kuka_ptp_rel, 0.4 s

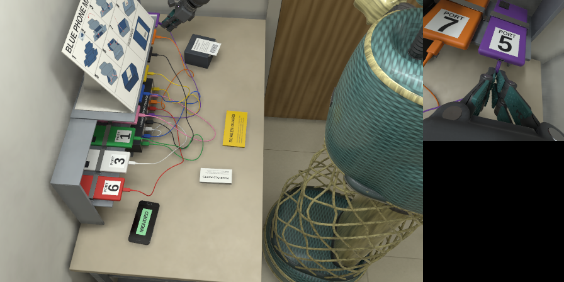R joints 115 39 23 90 -129 -8 77, 923 -379 142, 63 16 -76, 25 -97 0, 6. Torso joints 818. Base. Camera 298 850 1396, 17 -50 -85, -95 -33 0

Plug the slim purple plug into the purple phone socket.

PTP_REL {A1 0.99, A2 -0.31, A3 -0.80, A4 0.37, A5 0.81, A6 0.28, A7 -0.25}
GRIP(0.1)
